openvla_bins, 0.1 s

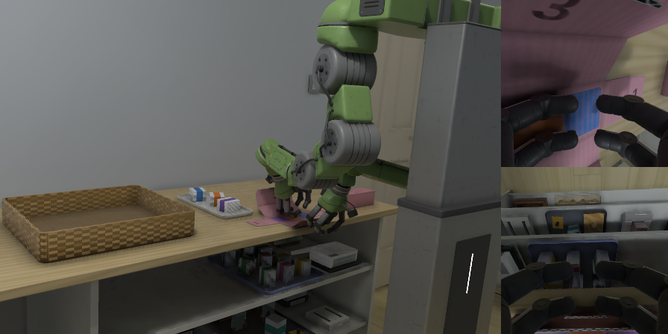R 220 199 1509, -29 85 44, -78 6 -63, 18, tips 18 -17 131, 18 17 131, -18 17 130, -18 -17 131. L 164 148 1639, 41 75 52, 67 -63 40, 14, tips 18 17 131, 18 -13 128, -18 -13 128, -18 17 130. Base. Camera 1242, 6 -98 -18

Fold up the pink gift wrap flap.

125 126 133 128 128 128 38 128 128 128 128 128 128 128 128 128 128 128 128 128 128 128 128 128 128 39 128 128 128 128 127 129 128 128 128 128 128 128 128 128 128
